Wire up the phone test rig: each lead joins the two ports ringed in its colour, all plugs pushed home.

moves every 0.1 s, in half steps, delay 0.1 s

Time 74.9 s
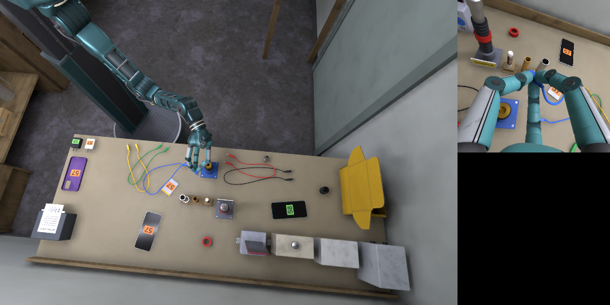C572 R468722309483553417406517530005t500489653i510506653m490506652e410718397

R455498460500510500500m513493493 B500500525
R455500460500510502500 B500500525
R453500458500510502500 B500500525
R455500460500510500500 B500500525
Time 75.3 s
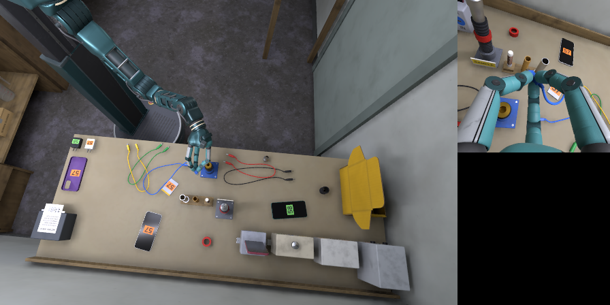C572 R468722309483553417406516530005t500489653i509505652m490506652e411718398

R455498460500510498500 B500500525
R455500460500510500500 B500500524
R455500460500510500500 B500500524
R455500460500510500500 B500500523
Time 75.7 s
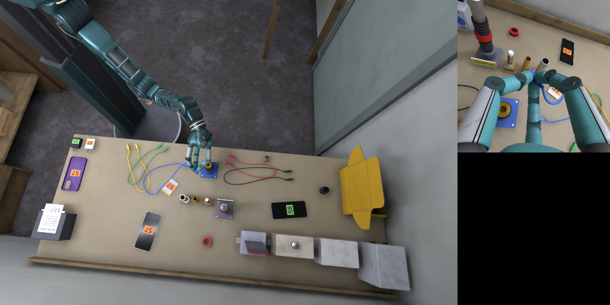C572 R468722309483553417406516530005t500489653i509505652m490506653e411718398

R455498462500510500500 B500500523
R457498461500510500500 B500500522
R459500463500510500500m514492492 B500500522
R459500463500508500500 B500500521
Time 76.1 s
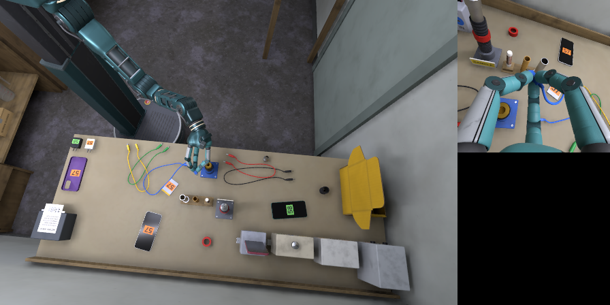C572 R467722308483553417406516530005t500489653i509505652m490506653e411717399

R461500465498508500500 B500500521
R461500465498508500500 B500500520
R463502467500508500500 B500500519
R463500467500508500500 B500500518
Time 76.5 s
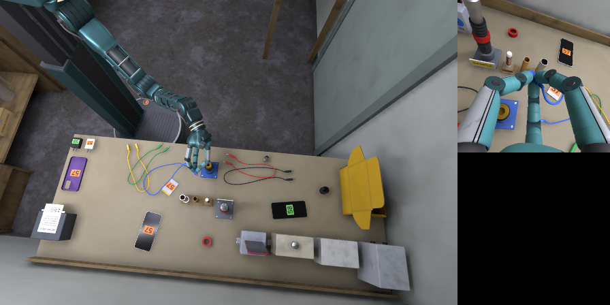C572 R467722308483553417406517530005t500489653i509505652m490506652e411717399

R465500467500508500500 B500500517
R467500471500508502500 B500500516
R467500473500508500500 B500500515
R469498473500506500500 B500500515
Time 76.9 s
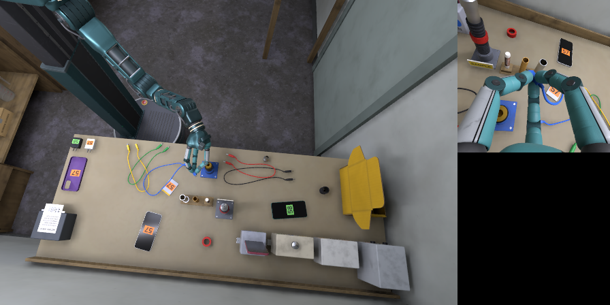C572 R466722307482553417406516531005t500489653i509505652m490506652e411717399

R471500475500506500500 B500500513
R475500477500506500500 B500500512
R475500479500506500500 B500500511
R477498481500504500500 B500500510
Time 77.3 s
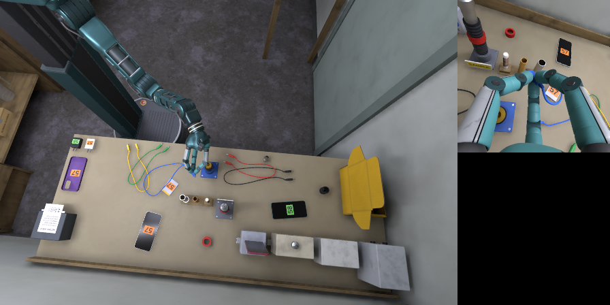C572 R465722306481553417407516532005t500489653i509505652m490506652e411717399

R479498483500504500500 B500500509
R481500483500504500500m514492492 B500500508
R483500485500504500500i487492492 B500500507
R486500486500504500500 B500500505
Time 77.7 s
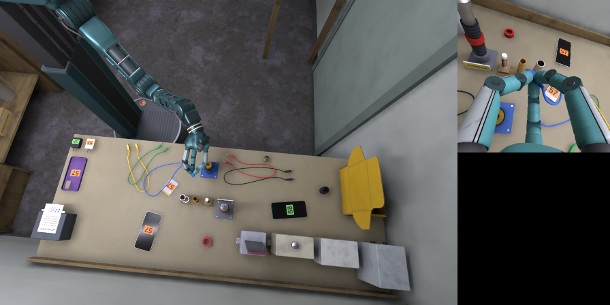C572 R464722306481553417407516532005t500489653i509505652m490506652e411716399

R486498488 B500500504
R490498490500502500500 B500500503
R492500494500502500500
R494500496
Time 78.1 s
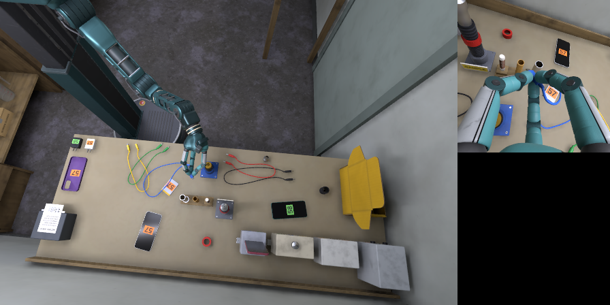C572 R463722305480553418407516533005t500489653i509505652m490506653e411716399

R494500496
R494500496500502500500m515492492 B501500500
R494500498 B502500500
R494500500 B503500500
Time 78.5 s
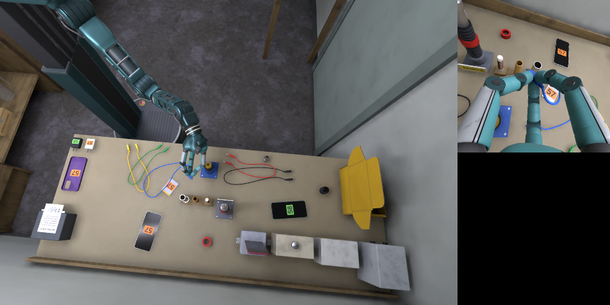C572 R462722304479553418407516534005t500489653i509505652m490506653e411716398

R494500502 B503500500
R492500502 B503500500
R490500500 B504500500
R490500500 B505500500
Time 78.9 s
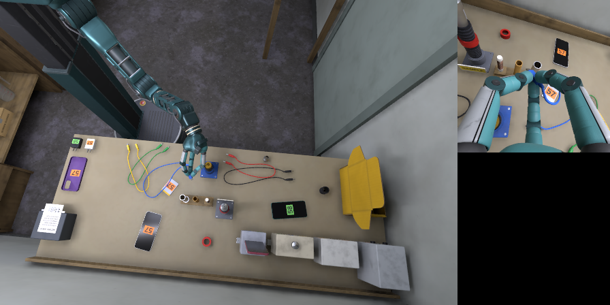C572 R462722304479553418407516534005t500489653i510506653m490505653e411717398

R490500502 B506500500
R490500502m515492491 B506500500
R488500500 B507500500
R486500500 B507500500
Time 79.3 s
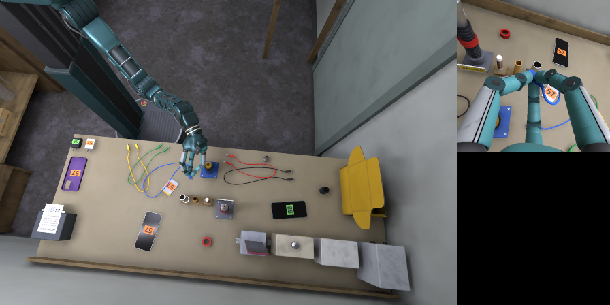C572 R462722304479553418407516534005t500489653i510506653m491505653e412718399

R484500503 B508500500
R482500503 B508500500
R482500503 B509500500
R482500503 B509500500
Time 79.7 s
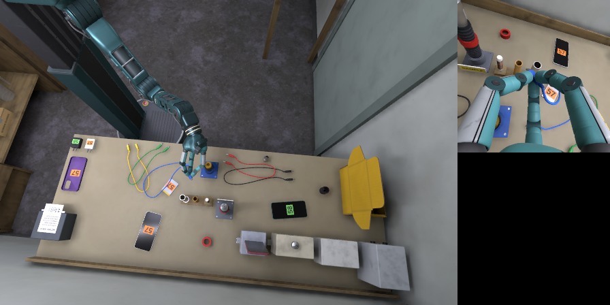C572 R462722304479553418407516534005t500489653i510506653m491505653e413720399

R480500503 B510500500
R478500503m514492491 B511500499
R478498503m514492490 B511500499
R478500503 B511500500
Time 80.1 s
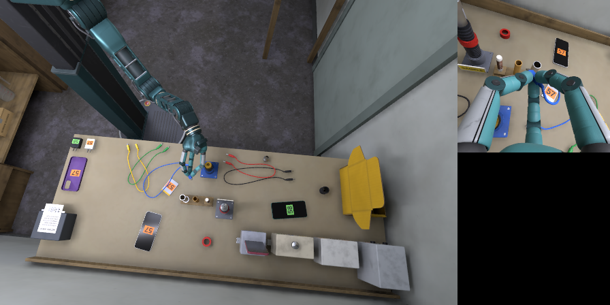C572 R462722304479553418407516534005t500489653i510506653m491505653e415722399

R476500503 B512500500
R474500503 B513500500
R474500503 B513500500
R474500503i486492491 B513500500
